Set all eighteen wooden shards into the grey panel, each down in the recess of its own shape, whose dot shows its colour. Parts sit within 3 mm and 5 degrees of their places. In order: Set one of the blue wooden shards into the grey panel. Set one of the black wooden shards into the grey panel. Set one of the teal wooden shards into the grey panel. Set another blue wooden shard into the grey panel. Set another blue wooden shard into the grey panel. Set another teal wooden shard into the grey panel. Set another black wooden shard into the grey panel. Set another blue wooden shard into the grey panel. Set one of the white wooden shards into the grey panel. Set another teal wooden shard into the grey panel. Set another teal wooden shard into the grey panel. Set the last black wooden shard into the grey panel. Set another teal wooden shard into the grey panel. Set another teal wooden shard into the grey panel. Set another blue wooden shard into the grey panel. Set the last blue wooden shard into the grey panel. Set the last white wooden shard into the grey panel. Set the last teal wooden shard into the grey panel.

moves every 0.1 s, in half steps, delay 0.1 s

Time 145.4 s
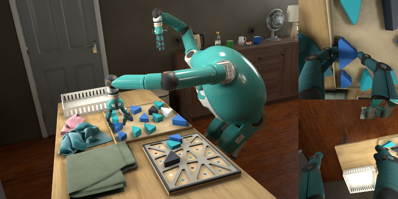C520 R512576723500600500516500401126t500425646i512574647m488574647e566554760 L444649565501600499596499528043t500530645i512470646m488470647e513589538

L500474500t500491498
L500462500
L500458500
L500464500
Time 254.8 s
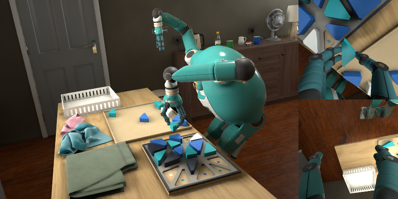C520 R512575723500600500516500401126t500425646i512574647m488574647e566553760 L520637523499600500413499550030t500525645i512477646m488478647e590572496

L554510458500514498500e565506505
L531518476500508498500
L514520489
L505520495
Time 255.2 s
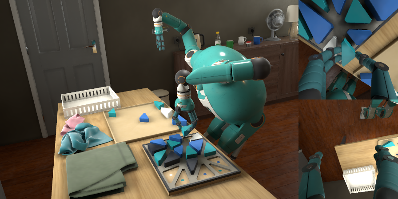C520 R512576723500600500516500401126t500425646i512574647m488574647e566553760 L528641517500600500417500556030t500525645i512477646m488478647e600573497

L500514498
L498508500
hold
hold
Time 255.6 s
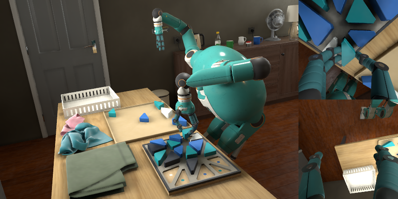C520 R512576723500600500516500401126t500425646i512574647m488574647e566553760 L528643516501600500417500556030t500525645i512477646m488478647e600573497

L500500500
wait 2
L502504500
L502508500
L502510500
L502510500
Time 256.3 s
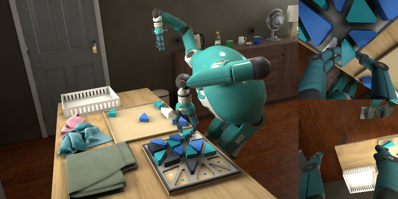C520 R512576723500600500516500401126t500425646i512574647m488574647e566553760 L528644516500600500417500556030t500525645i512477646m488478647e600573497

L500510500
L500510500
L500508500
L500508500
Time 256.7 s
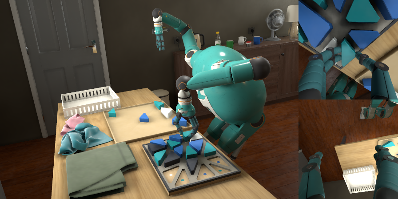C520 R512576723500600500516500401126t500425646i512574647m488574647e566553760 L529646516501600500417500556030t500525645i512477646m488478647e599573497

L500506500
hold
L500502500
hold
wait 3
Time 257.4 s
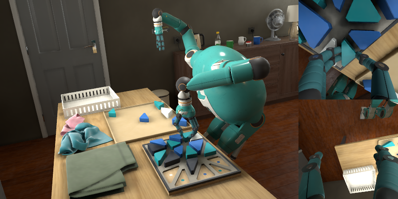C520 R512576723500600500516500401126t500425646i512574647m488574647e566553760 L528647516501600500417500556030t500525645i512477646m488478647e599573497

L500500500t500496499i500503499m500504499
L500498500t500499500i500500501m500500501
Lt500501500i500498500m500498500
L500496500t500502500i500498500m500498500
L500488500
L500476502
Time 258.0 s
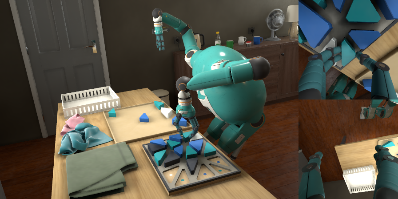C520 R512576723500600500516500401126t500425646i512574647m488574647e566553760 L529647516501600500417500556034t500527645i512475647m488476647e599573497

L495458512500498500500i500499500m500498500
L486446526500496500500
L474458555500490500500i500499500
L462476583500484500500i500499500
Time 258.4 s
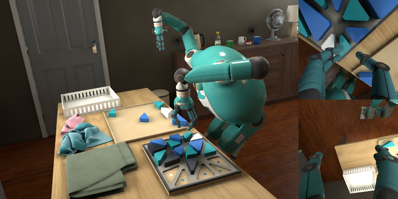C520 R512575723500600500516500401126t500425646i512574647m488574647e566553760 L526637521500600500416500554036t500527645i512475647m488474647e598572497

L453492604500480500500
L448498617502478500500
L449500621502478500500e374496516
L450500625500476500500e366490532
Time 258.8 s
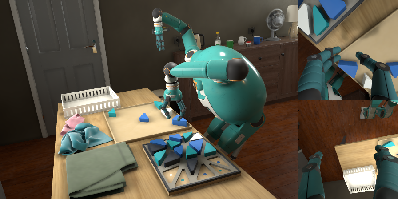C520 R512576723500600500516500401126t500425646i512574647m488574647e566553760 L516635544500600500409500541037t500527645i512474647m488474647e578572497

L452500625500476500500
L453500624502476501500
L455500624502476501500
L458500625502478500500e388492582
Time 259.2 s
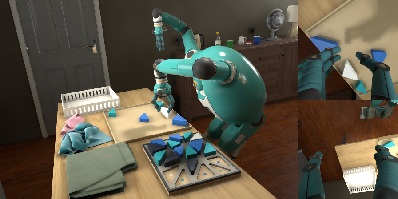C520 R512575723500600501516501401126t500425646i512574647m488574647e566553760 L504635575500600500402500521037t500527645i512474647m488474647e542570510

L460500627502478500500e399490592
L462500626500476502500e411490599
L464500626500476502500e421492607
L466500625502478501500
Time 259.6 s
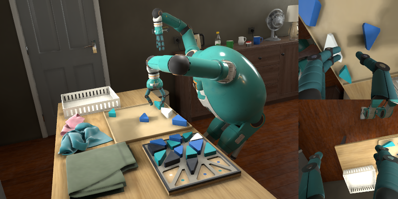C520 R512576723500600501516501401126t500425646i512574647m488574647e566553760 L497635599500600499400500506037t500528645i512474647m488474647e525569527

L467498629502478501500
L471500628500478500500
L473500628500478500500
L476500623502478501500
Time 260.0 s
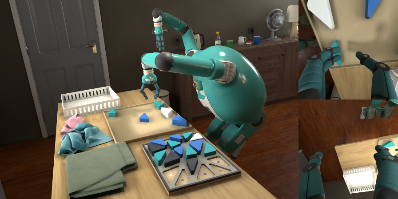C520 R512576723500600501516501401126t500425646i512574647m488574647e566553760 L489635631501600499401501487037t500528645i512474647m488474647e509569560

L480502607502480501500e490498605
L485504586500486502500e498502585
L492504553500492502500e499506556
L496504526502496501500
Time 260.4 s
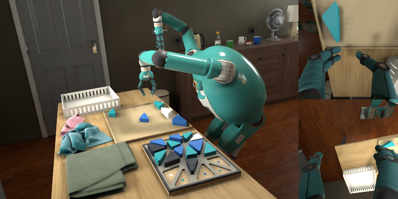C520 R512576723500600500516500401126t500425646i512574647m488574647e566553760 L486636650501600499403500475037t500528645i512474647m488474647e508570579

L498502509502498501500
hold
hold
L498500499
hold
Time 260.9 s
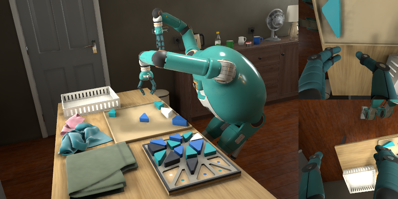C520 R512576723500600500516500401126t500425646i512574647m488574647e566553760 L486636652500600500403500474037t500528645i512474647m488474647e508570580

hold
hold
B497505500
B493512500
